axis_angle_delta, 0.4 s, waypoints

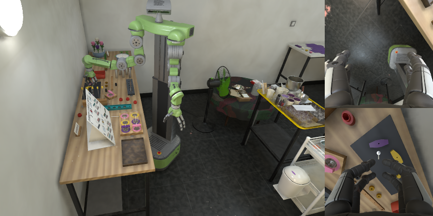R 360 -545 105, 0 0 -100, 28 -96 0, 14, tips 18 -15 146, 18 15 146, -18 16 147, -18 -15 146. L 397 428 143, 0 0 -100, 0 -100 0, 126, tips 18 74 147, 18 -74 147, -18 -74 147, -18 74 147. Base. Camera 1407 1015 1122, -67 -46 -58, -59 81 4

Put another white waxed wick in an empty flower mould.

right position: -0.1 0.0 -3.2; thumb: 0.0 0.0 0.0; index: 0.0 0.0 0.0; middle: 0.0 0.0 0.0; ring: 0.0 0.0 0.0
left position: 0.0 0.0 0.0
base: 0.0 0.0 0.0
